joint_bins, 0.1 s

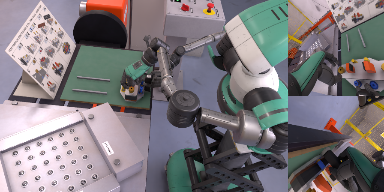R joints 124 126 -142 139 116 -25 -170, 400 -251 78, 98 15 -15, -20 90 -39, 6, tips 24 30 123, 16 56 125, 6 46 61, -10 43 56, -22 42 51. L joints 101 -15 -90 75 55 -99 102, 467 -198 119, -1 1 -100, -97 -25 1, 36, tips 15 -21 125, 24 -72 126, 6 -72 126, -10 -40 66, -21 -39 60. Torso joints 200. Base. Camera 556 648 951, -12 -68 -73, -99 9 7

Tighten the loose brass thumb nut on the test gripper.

128 128 128 128 128 128 128 0 128 128 128 128 128 128 128 128 128 128 128 128 128 128 128 127 128 127 128 127 129 128 96 128 128 128 128 128 128 128 128 128 128 128 128 128 128 128 128 128 128 128
